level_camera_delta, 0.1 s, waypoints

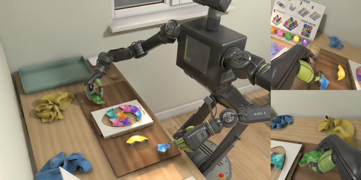R -202 903 1200, 25 75 -62, -93 1 -37, 22, tips 14 21 125, 15 71 125, 7 45 63, -10 43 56, -22 42 51. L 156 821 823, -66 61 43, 54 0 84, 20, tips 15 -22 124, 15 -72 125, 6 -43 74, -10 -40 66, -22 -39 59. Base. Camera 953, 0 58 81, 100 0 0

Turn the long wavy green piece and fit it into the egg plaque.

R501499502500528500485t502513498i502488497m500499500r500500500l500500500 L499500500500500500501t499501500i500501500m500500500r500500500l500500500 B500500500
